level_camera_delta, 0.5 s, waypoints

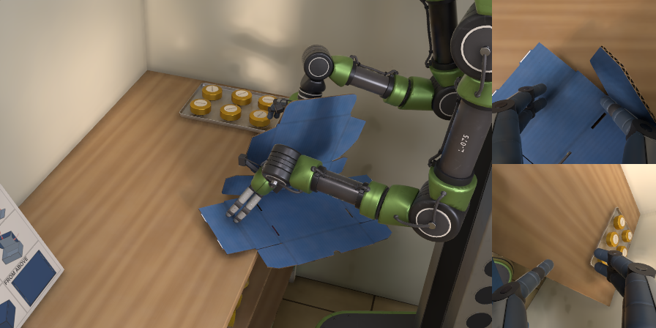R 125 970 1514, -45 79 41, -33 -58 75, 60, tips 0 -39 145, 12 38 146, -12 38 147. L 29 1054 1286, -50 85 15, 39 6 92, 80, tips 0 49 146, 12 -48 147, -12 -48 146. Base. Camera 1094, 2 59 81, 100 -4 0

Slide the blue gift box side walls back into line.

R499501501500500500501t500501500i500500500m500501500 L499501501500500500501t500502500i500500500m500501501 B500500500
